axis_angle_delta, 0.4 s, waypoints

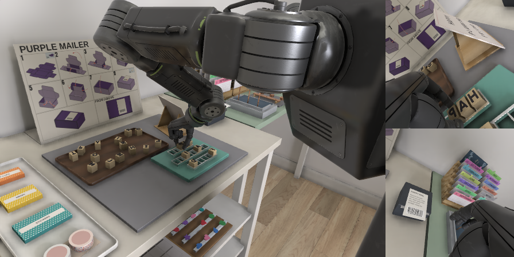R 552 -135 1050, 0 0 -100, 100 0 0, 81, tips 13 -10 103, 18 89 104, 3 90 105, -11 90 102, -24 88 86. L 478 167 841, 0 2 -100, -87 -50 -1, 7, tips 13 -25 104, 13 -53 105, 5 -38 53, -9 -36 47, -19 -35 43. Base. Camera -247 459 1275, 82 -37 -43, -37 -92 9

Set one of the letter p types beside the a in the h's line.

right position: 0.0 0.0 0.0
left position: 0.0 0.0 0.0; gripper: 1.0; thumb: 0.0 0.2 0.0; index: 0.0 -0.2 0.0; middle: 0.0 0.0 0.0; ring: 0.0 0.0 0.0; little: 0.0 0.0 0.0
base: 0.0 0.0 0.0
